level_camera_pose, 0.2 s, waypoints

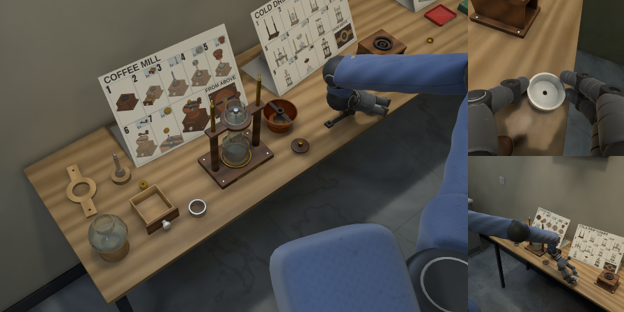R 453 1239 1138, 57 63 53, 76 -15 -64, 48, tips 0 -37 176, 15 30 177, -15 39 178. Base. Camera 2059, 0 81 59, 100 0 0
R613810535557563553576485436048t500500500i500500500m500500500 B500500500

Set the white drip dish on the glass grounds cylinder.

R609804532556563555577485438033t500506499m500490498
